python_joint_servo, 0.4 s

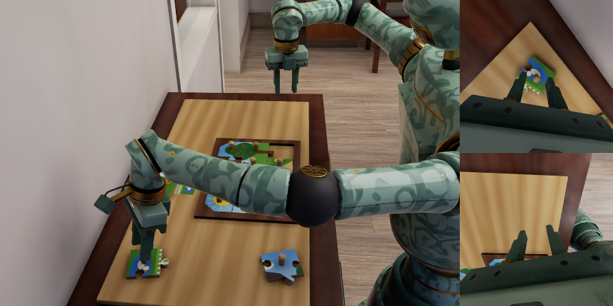R joints 117 65 -91 116 -120 123 85, 435 -302 1027, -1 0 -100, -96 -26 1, 38. L joints 110 28 -101 51 120 -99 88, 691 306 987, 19 12 -97, 58 -82 1, 38. Torso joints 265. Base. Camera 399 927 1655, 14 -81 -57, -99 -14 -5
right.servo_j([2.036, 1.127, -1.593, 2.030, -2.093, 2.138, 1.483])
right.gripper.move(0.038)
left.servo_j([1.920, 0.487, -1.763, 0.883, 2.100, -1.731, 1.542])
left.gripper.move(0.038)
torso.move(0.265)
base.move(0.000, 0.000, 0.000)

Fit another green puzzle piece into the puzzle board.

left.servo_j([1.920, 0.481, -1.764, 0.881, 2.097, -1.728, 1.543])
